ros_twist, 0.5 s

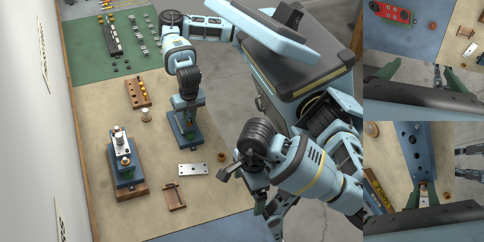R 380 -82 1011, 1 0 -100, -100 0 -1, 20. L 376 398 1205, 0 0 -100, 0 -100 0, 110. Base. Camera 679 897 2060, -18 -67 -72, -95 30 -4

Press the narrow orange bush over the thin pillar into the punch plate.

right_twist: {linear: {x: -0.001, y: 0.000, z: -0.038}, angular: {x: 0.00, y: 0.00, z: 0.00}}
right_gripper: {position: 0.020}
left_twist: {linear: {x: 0.000, y: 0.000, z: 0.000}, angular: {x: 0.00, y: 0.00, z: 0.00}}
left_gripper: {position: 0.110}
cmd_vel: {linear: {x: 0.000, y: 0.000}, angular: {z: 0.000}}
